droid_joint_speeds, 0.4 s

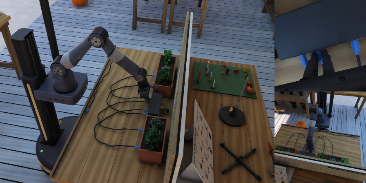R joints 0 52 74 0 39 -1, 641 0 43, 25 0 -97, 1 -100 0, 12. Torso joints 498. Base. Camera 781 -1210 1222, -13 73 -67, 98 20 3

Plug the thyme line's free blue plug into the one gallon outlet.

[0.00, 0.00, -0.01, 0.00, 0.01, 0.00, 0.78, 0.000, -0.001, 0.000, 0.000]
